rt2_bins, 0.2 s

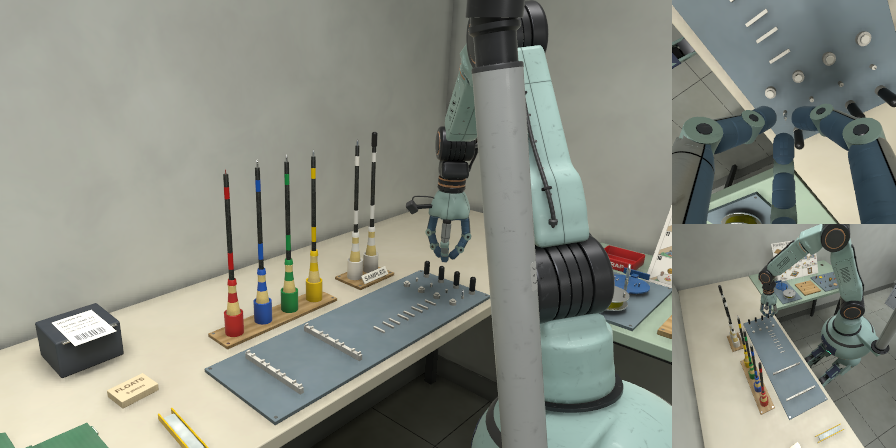R 321 -256 120, 0 2 -100, 47 -88 -1, 16, tips 0 -16 147, 13 8 146, -14 8 147. Base. Camera -342 762 603, 67 -67 -33, -71 -71 1

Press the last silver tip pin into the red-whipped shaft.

0 115 105 104 127 128 106 226 128 128 128 128 128 128 128 128 128 128 128 128
